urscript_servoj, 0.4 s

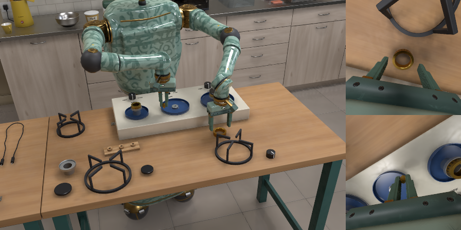R joints 96 23 -101 112 -123 96 -92, 391 -55 116, 0 -1 -100, -47 -88 1, 13. L joints 93 16 -111 62 121 -82 62, 577 129 47, 0 0 -100, -11 -99 0, 74. Torso joints 354. Base. Camera 1706 -596 947, -77 34 -53, 43 90 -4
servoj([1.6764, 0.3989, -1.7607, 1.9495, -2.1515, 1.6785, -1.6035]) # right
rq_move(226) # right
servoj([1.6165, 0.2771, -1.9367, 1.0771, 2.1141, -1.4270, 1.0840]) # left
rq_move(83) # left
set_torso([0.354])
set_base([0.000, 0.000, 0.0000])

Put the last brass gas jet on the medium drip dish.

servoj([1.6604, 0.2122, -1.7672, 1.8833, -2.1546, 1.6606, -1.7544]) # right
rq_move(254) # right
servoj([1.6174, 0.2776, -1.9365, 1.0784, 2.1144, -1.4272, 1.0845]) # left
set_base([0.000, 0.000, 0.0001])
